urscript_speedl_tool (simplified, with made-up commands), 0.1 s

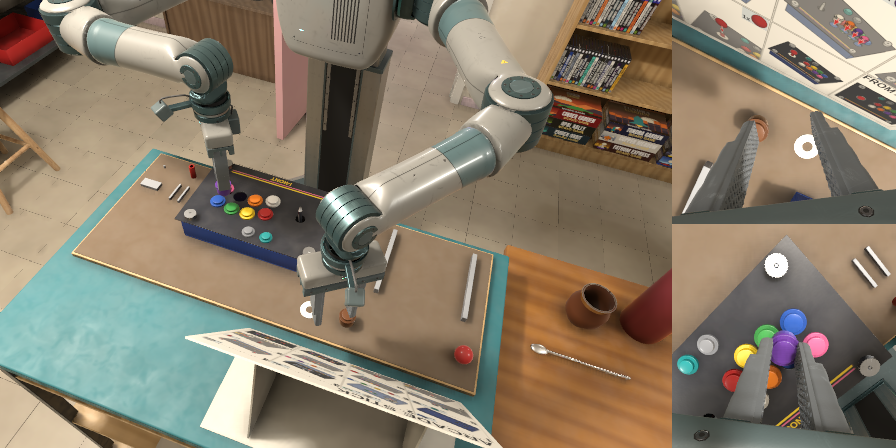R -182 681 666, 0 100 0, -33 0 94, 23. L 55 714 385, 0 100 0, -96 0 -29, 52. Base. Camera 825, 6 77 63, 100 -8 0

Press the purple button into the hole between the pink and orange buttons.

right: speedl(in_tool([-0.047, 0.018, 0.050, 0.04, -0.01, 0.04]), a=5)
right: rq_move(255)
left: speedl(in_tool([0.000, 0.000, 0.000, 0.00, 0.00, 0.00]), a=5)
left: rq_move(152)
set_base([0.000, 0.000, 0.00])
